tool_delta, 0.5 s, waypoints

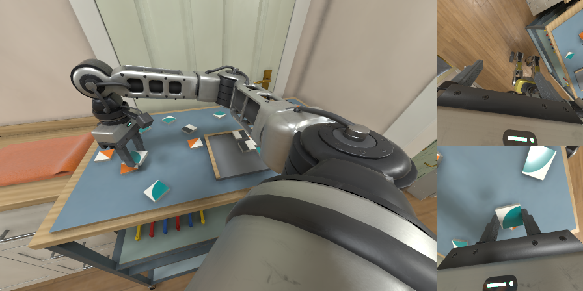R -238 296 297, -1 100 0, -9 0 -100, 47. L -422 -49 -147, 0 100 0, 59 0 81, 110. Base. Head -54 41. Camera 369, 0 66 76, 100 0 0

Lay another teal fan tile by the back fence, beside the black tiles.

R667410499500500476490 L500500500500500500500 B500500500
